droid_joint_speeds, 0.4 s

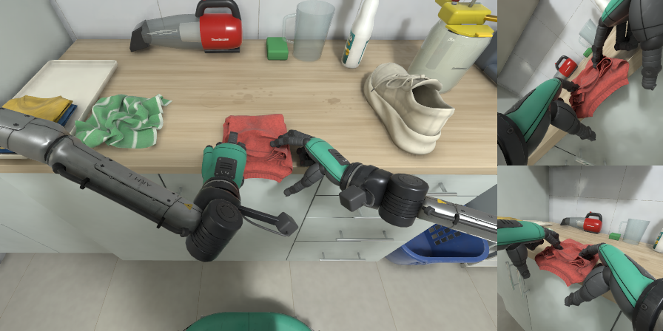R joints 36 70 -63 128 -11 -16 104, 435 -74 885, 22 65 -73, 88 20 44, 92, tips 14 -7 124, 24 100 125, 7 100 125, -10 40 66, -22 39 59. L joints 98 26 -125 130 7 -96 110, 434 36 880, 50 12 -86, -86 16 -48, 94, tips 15 7 124, 24 -102 125, 6 -101 125, -10 -40 66, -21 -39 59. Torso joints 247. Base. Head 0 46. Camera 132 0 1291, 60 0 -80, 0 -100 0

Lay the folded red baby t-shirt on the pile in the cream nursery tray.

[-0.60, -0.19, 0.51, -0.11, -0.86, 0.15, 0.42, 0.08, 0.002, 0.006, 0.001, 0.000, -0.004, 0.001, -0.001, -0.005, 0.000, 0.000, 0.000, -0.003, 0.000, 0.000, 0.000, -0.12, -0.10, -0.16, -0.10, -0.39, -0.18, 0.18, 0.13, 0.000, -0.013, 0.004, 0.000, 0.004, 0.001, 0.000, 0.005, 0.000, 0.000, 0.000, 0.000, 0.000, 0.000, 0.000, 0.003, 0.000, 0.000, 0.000, 0.00, 0.00]
